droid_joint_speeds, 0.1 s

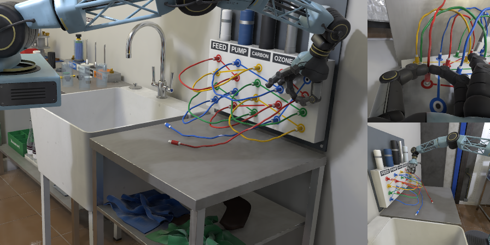R joints 24 71 37 43 -13 78 -110, 947 -82 1047, -6 39 -92, -26 88 39, 0, tips 0 -13 159, 30 100 174, 0 9 162, -30 99 174. Torso joints 632. Base. Camera -32 -1335 1436, 40 87 -30, 91 -40 5

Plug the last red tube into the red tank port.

[0.01, -0.01, 0.00, 0.02, 0.00, -0.01, 0.00, 1.00, 0.000, 0.012, -0.010, 0.000, 0.000, 0.000, 0.000, -0.009, -0.019, 0.000, 0.000, 0.000, 0.000, 0.000, 0.000, 0.00]
